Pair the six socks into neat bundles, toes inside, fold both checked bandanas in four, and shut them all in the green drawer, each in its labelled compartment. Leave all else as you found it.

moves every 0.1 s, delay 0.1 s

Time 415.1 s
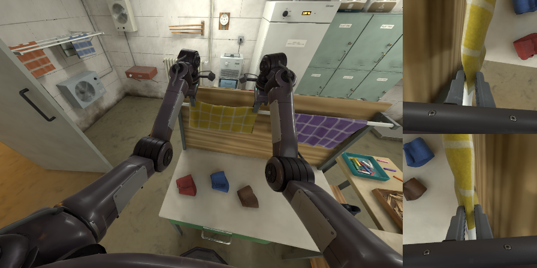C545 R556592384504598519517480597013e551582294 L483592397503598519483519403015e458579308 E509545

L500498498501500500497
R499498498500500500497
R499498498 L499498498500500500497
R500498498501500500497 L499497498
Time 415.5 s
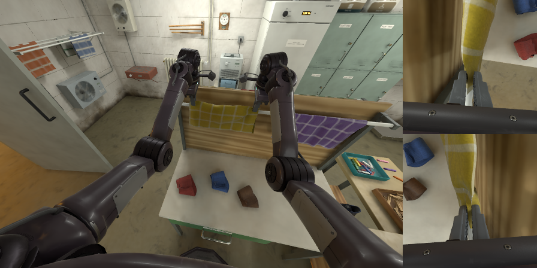C545 R556591384504598519517480597006e551582294 L483591397503598520483520403010e458579308 E509545

R500498498 L499498498501500500497
R500498500
R500499501 L500500499
R500500501 L500499500
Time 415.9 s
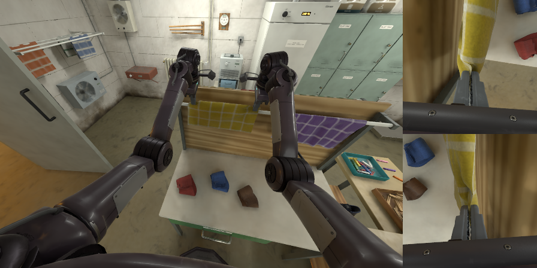C545 R556590384503598520517480597002e551582295 L483590397503598520483521404002e459579309 E509545

R500500500501500500507 L500498499
L500498498500500500507
hold
R500500497
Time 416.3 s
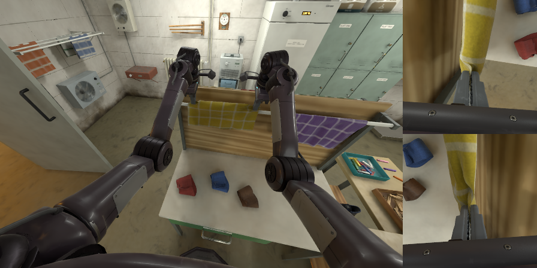C545 R556590384503598521517479596002e551582294 L483590397503598520483520404002e458579309 E509545

hold
hold
hold
hold
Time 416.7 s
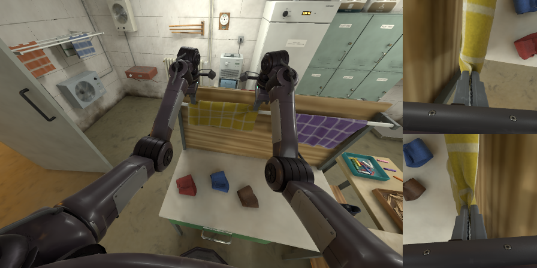C545 R556590384503598521517479596002e551582294 L483590397503598520483520404003e458579309 E509545

hold
hold
hold
hold
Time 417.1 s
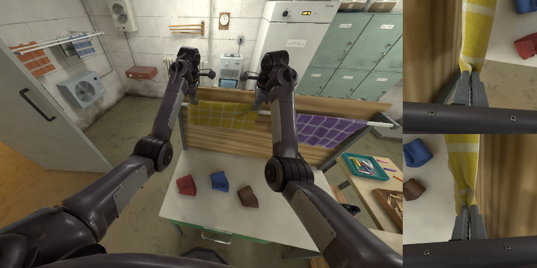C545 R556590384503598521517479596002e551582294 L483590397503598520483520404003e458579308 E509545

hold
L499499497
hold
hold
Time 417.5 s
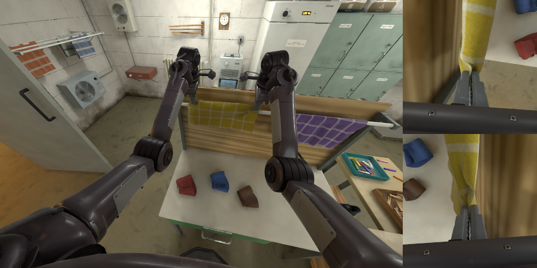C545 R556590384503598521517479596002e551582294 L483590397503598520483521404003e458579308 E509545

hold
hold
hold
hold
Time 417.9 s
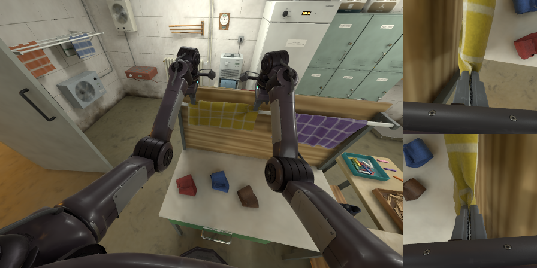C545 R556590384503598521517479596002e551582294 L483590397503598520483520404003e458579308 E509545

hold
hold
R500498498501500500504 L500497498502500499504
R499495497503500499500 L500494496504500499500
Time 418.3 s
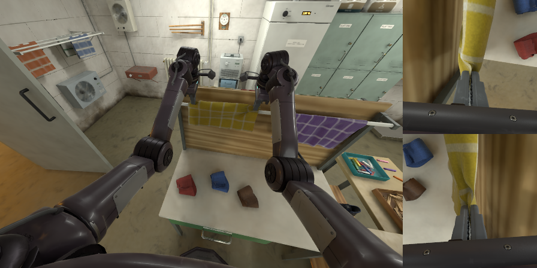C545 R556590384503598521517479596002e551582294 L483590397503598520483520404003e458579308 E509545

R499490495507500499500 L499490494507500499500
R499484493510500499500 L499485493510500498500
R498481491512500498500 L498481491512500498500
R498479491512500497500 L498479490512501498500
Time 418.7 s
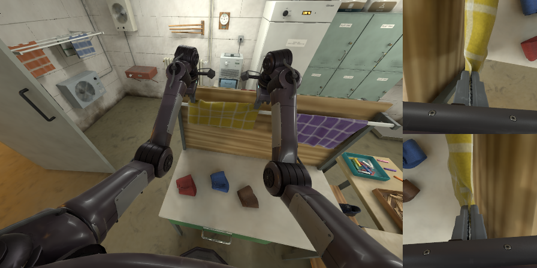C545 R556586382504595530517470594002e550586292 L483586395505595530484531406002e458584306 E509545

R498478491512500498500 L498479490512501498500
R498478491512500498500 L499479491512500498500
R498479491511500498500 L499478491511500498500
R499479491511500498500 L498478491511500498500
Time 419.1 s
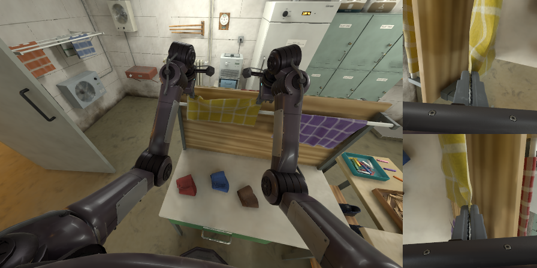C545 R555577379508588547515452587002e550592289 L483577392508588547485548414002e457591303 E509545

R499478490511500498500 L498479490511500498500
R499478489511500498500 L498478490511500498500
R498479489510500499500 L498478489510500499500
R498480488510500499500 L498479488510500499500
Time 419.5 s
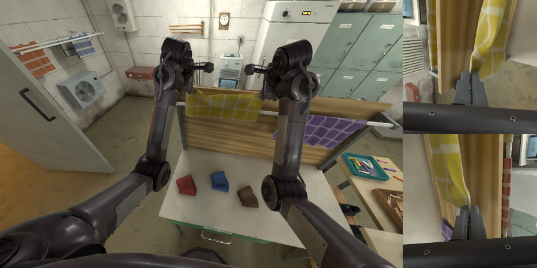C545 R554567376510579561514438577002e551595287 L482567388510578561486562423002e455595301 E509545

R498480487510500498500 L498481487510500498500e490507497
R498481486510500498500 L498482486510500498500e490507497
R497482485510499498500 L497482485510500498500
R497484484509499498500 L497484484509500498500
